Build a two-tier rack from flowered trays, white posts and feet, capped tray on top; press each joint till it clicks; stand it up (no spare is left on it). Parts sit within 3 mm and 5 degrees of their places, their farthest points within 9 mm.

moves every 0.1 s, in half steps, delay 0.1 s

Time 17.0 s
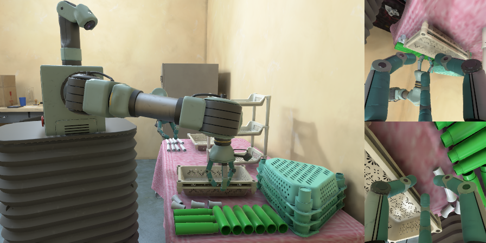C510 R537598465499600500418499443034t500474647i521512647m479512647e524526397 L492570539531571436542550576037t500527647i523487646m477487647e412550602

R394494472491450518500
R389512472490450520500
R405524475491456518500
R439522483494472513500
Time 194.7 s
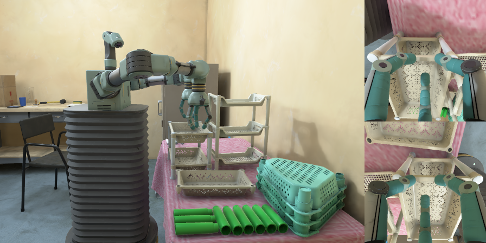C510 R523557527500600500408500539034t500475646i521512647m478513647e464492487 L515557597499600500580501560033t500525647i521488647m479488647e498505665

R535496506t500505500i495497500m504498500 L534496504t500494500i495503500m505503500
R535496506i495497500m504497500 L536496504t500494500i495503500m505503500
R534498508t500505500i495497500m504497500e529496528 L536496504t500494500i495503500m505503500
R532498507t500505500i495497499m504497500e528492529 L533498505t500494500i495503500m505503500
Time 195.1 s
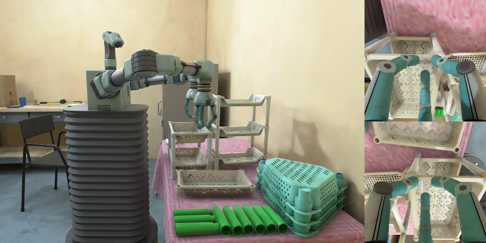C510 R529557528500600500408500539022t500481646i515509647m483510647e468492491 L522557598499600500580501560019t500517647i515491647m485491647e498504664

R530498508i495497499m505498500e527498527 L530498506t500494500i495503500m505503500
R524498505t500505500i495497500m505498500e522502522 L524502505t500494500i495503500m505503500
R518502504t500505500i496498500m505498500 L519504503t500494500i495503500m505503500
R510506503i496498500m505497500 L511508501t500494500i495503500m505503500
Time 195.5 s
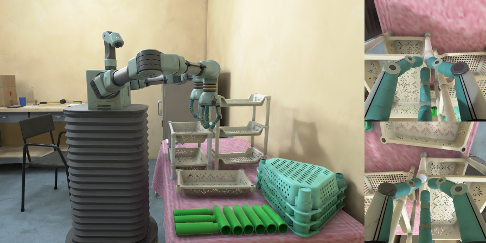C510 R534557529500600500408500539010t500487646i510506647m488507647e472491494 L526557598499600500580500560006t500510647i510494647m490494647e498504663

R504510504t500505500i495497500m505497500 L504510502t500494499i494503499m505503499
R501512503t500505500m505497500 L501512503t500495499i494503499m506503499
R498512504t500505500i495497500m505497500 L498512504t500493496i491505494m509506494
R497512501t500505500m505497500 L498516504t500496498i494504497m506504497
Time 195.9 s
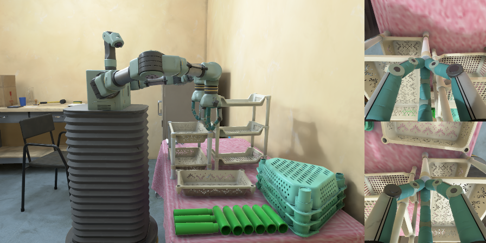C510 R534559529500600500408500539001t500491647i507504647m492505647e473493495 L527559598499600500580500560000t500507647i507496647m493496647e498505662

R497512501t500502500i498499499m502499499 L496520503t500495498
R497514501t500505498i493496496m507496496 L497524501
R496520503i493496496 L497528501t500491496i490506494m510506494
R499528502t500514492i482490488m518490488 L499532502500500500500t500482489i478513484m522513484
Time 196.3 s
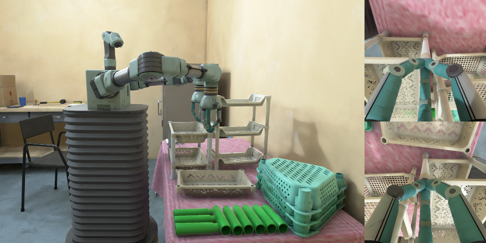C510 R534560529501600500408501539000t500492647i506503647m493504647e473493495 L527561598501600500580500560000t500507647i506496647m494496647e498507662

R501536503t500522485i472484477m528484477 L499536502t500474482i469518472m531518472
R502536501t500524484i470483475m530483474 L500536500i469518472m531518472
R500532500t500519488i475485481m526485480 L500534500
R499520497t500515492i480488486m521488485 L500522500i470518473
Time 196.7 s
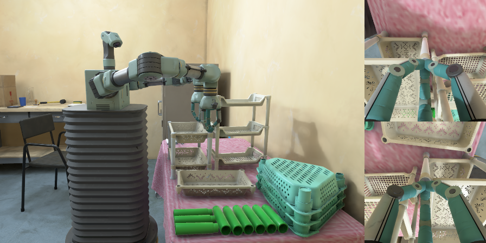C510 R534561529502600500408502539000t500494645i504503645m494503647e473494495 L527561598502600499580499560000t500505646i505496646m495496646e499507662

R499506497t500513493i481488488m520489487 L498506499
R499492497t500514492i480488487m521488486 L498494499
R496482498t500515491i479487485m522488484 L497482501
R494480499t500517490i478486484m523487483 L495480502
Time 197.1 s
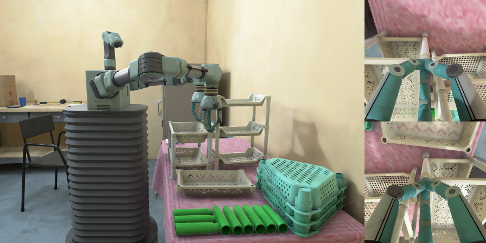C510 R535560529500600500408500539000t500494646i505503647m494503647e473493495 L528560598500600500580500560000t500505646i505496646m495496646e498506662

Rt500515491i480488485m521488485
Ri479488485
Rt500516491i478487484m522488484
Rt500517490i477487483m523487483
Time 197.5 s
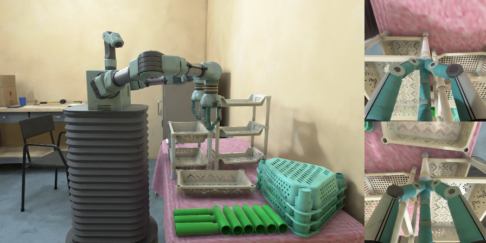C510 R534558529500600500408500539000t500494646i505503647m494503647e472492495 L527558598500600500580500560000t500505646i505496646m495496646e498505663

Rt500518489i476486482m524487482
R499498502t500516490i479487484m522488484
R493498501t500509495i487493491m513493491 L491498500t500480487i475515480m525515480
R459494497t500502498i495498497m504497497 L459496497t500487492i483510488m517510488e501512507
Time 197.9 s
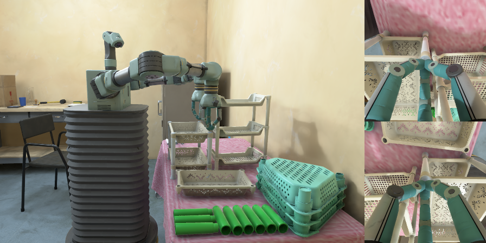C510 R534559529500600500408500539000t500493646i505503647m494503647e472492495 L527559598500600500580500560000t500505646i505496646m495496646e498505663

R422492495 L422494495t500494496i491505494m509505494e502514514
R394492489 L394492492t500499499i497501498m503501498e502514514
R383492489t500503498i495498497m505497497 L382490490e502514505
R383492489 L382492490e501510498
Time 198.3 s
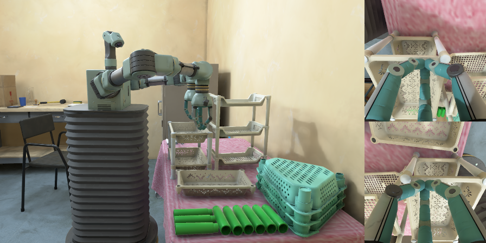C510 R517558527501600500408501539000t500491646i505503647m493503647e462492485 L510558596501600500580500560000t500507646i507495646m493495646e499507665

R385492489 L385492489e501510489
R386492490 L386494490i496502498m504502498e501510485
R393496491 L393496491e501516476
R418508495 L418508495
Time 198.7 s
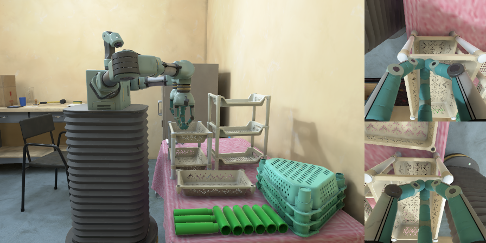C510 R498557525501600500408501539000t500491646i505503647m493503647e449494477 L491557594501600500580500560000t500507646i507495646m493495646e499508663

R445520497 L448520496
R475524501 L476528499
R490520502m504497497 L490530502
R497516501 L496528503
